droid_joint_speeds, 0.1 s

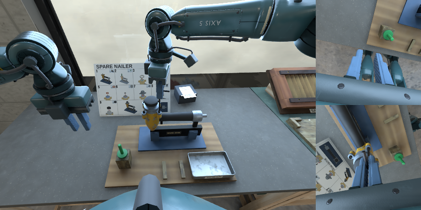R joints 113 16 -105 86 -67 84 -11, 471 -31 315, -1 0 -100, -97 24 1, 4. L joints 90 55 -76 124 -83 101 -110, 367 201 290, 1 -1 -100, 0 -100 1, 24. Torso joints 458. Base. Head -3 42. Camera 113 -5 592, 74 -4 -67, -5 -100 0

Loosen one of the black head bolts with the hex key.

[0.13, 0.00, -0.18, 0.00, 0.16, -0.14, 1.94, 1.00, 0.00, -0.02, 0.00, -0.01, 0.00, 0.00, 0.01, 0.78, 0.000, 0.000, 0.000, 0.00, 0.00, 0.00]
